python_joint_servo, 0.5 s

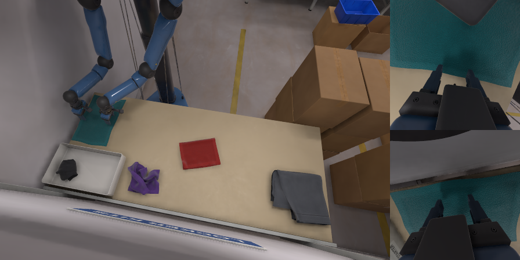R joints 17 11 88 -8 -97 73, 485 -368 51, 0 -14 -99, -100 0 0, 61. L joints -40 31 57 11 -79 -51, 487 -186 51, 0 -24 -97, -100 0 0, 58. Torso joints 745. Base. Camera 976 496 1186, -41 -7 -91, -18 98 0
right.servo_j([0.289, 0.186, 1.539, -0.140, -1.685, 1.265])
right.gripper.move(0.061)
left.servo_j([-0.706, 0.543, 0.988, 0.191, -1.373, -0.887])
left.gripper.move(0.058)
torso.move(0.745)
base.move(0.000, 0.000, 0.000)

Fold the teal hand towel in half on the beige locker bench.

right.servo_j([0.295, 0.188, 1.437, -0.138, -1.584, 1.273])
left.servo_j([-0.707, 0.576, 0.831, 0.197, -1.249, -0.910])
